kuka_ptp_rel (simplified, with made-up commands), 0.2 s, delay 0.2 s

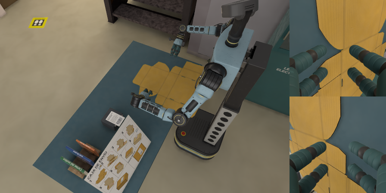R joints 16 43 -23 80 92 -78 91, 451 -232 855, 0 71 -71, 0 -71 -71, 30, tips 19 -23 131, 19 23 131, -19 23 131, -19 -23 131. L joints 12 32 -8 80 78 -88 90, 452 231 855, 0 -71 -71, 0 -71 71, 29, tips 19 23 131, 19 -23 131, -19 -23 131, -19 23 131. Torso joints 777. Base. Camera 44 941 2121, 28 -46 -84, -88 -48 -4

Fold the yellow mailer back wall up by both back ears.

R: PTP_REL {A1 1.56, A2 -1.00, A3 -0.69, A4 -2.24, A5 -0.35, A6 -0.60, A7 -0.55}
R: GRIP(30.4)
L: PTP_REL {A1 1.57, A2 -0.53, A3 -0.76, A4 -2.12, A5 -0.35, A6 -0.15, A7 -0.46}
L: GRIP(29.9)
SET_base({forward -37.0, left 5.5, turn_left 0.10})
